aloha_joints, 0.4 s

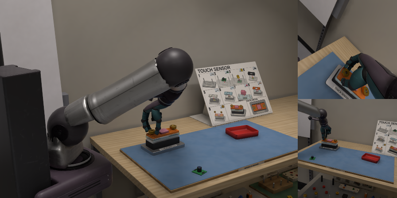R joints 59 60 76 104 -27 51 -65, 480 46 100, -1 -1 -100, 11 99 -1, 32, tips 14 23 125, 23 70 125, 7 70 125, -10 40 64, -21 39 58. Torso joints 688. Base. Camera -470 -787 571, 72 64 -26, 66 -75 -1
[1.038, 1.042, 1.331, 1.809, -0.474, 0.887, -1.142, 0.33, 0.014, 0.023, 0.125, 0.023, 0.070, 0.125, 0.007, 0.070, 0.125, -0.010, 0.040, 0.064, -0.021, 0.039, 0.058, 0.688, 0.000, 0.000, 0.000]

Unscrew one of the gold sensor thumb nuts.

[0.973, 0.560, 1.055, 2.121, -0.334, 0.215, -0.416, 0.33, 0.014, 0.023, 0.125, 0.023, 0.070, 0.125, 0.007, 0.070, 0.125, -0.010, 0.040, 0.066, -0.021, 0.039, 0.059, 0.688, 0.000, 0.000, 0.000]
